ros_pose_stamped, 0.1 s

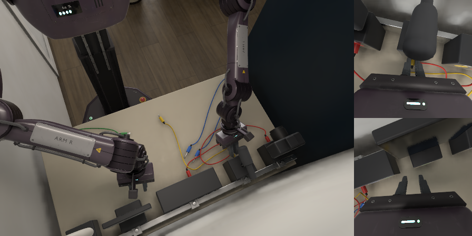R 569 -33 104, 33 -9 -94, -26 -97 0, 30. L 582 350 61, 55 7 -84, 13 -99 0, 10. Base. Camera 676 -9 975, -31 22 -92, 40 91 8
right_pose: {position: {x: 0.5687, y: -0.0328, z: 0.1043}, orientation: {x: 0.976, y: -0.126, z: 0.173, w: 0.024}}
right_gripper: {position: 0.0305}
left_pose: {position: {x: 0.5818, y: 0.3504, z: 0.0612}, orientation: {x: -0.956, y: -0.061, z: -0.286, w: 0.016}}
left_gripper: {position: 0.0100}
base: {forward: 0.0000, left: 0.0000, turn_left: 0.000}

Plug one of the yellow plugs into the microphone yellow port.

right_pose: {position: {x: 0.5688, y: -0.0326, z: 0.1041}, orientation: {x: 0.976, y: -0.126, z: 0.173, w: 0.024}}
left_pose: {position: {x: 0.5807, y: 0.3507, z: 0.0607}, orientation: {x: -0.956, y: -0.061, z: -0.285, w: 0.017}}
left_gripper: {position: 0.0300}
base: {forward: 0.0001, left: 0.0001, turn_left: 0.000}
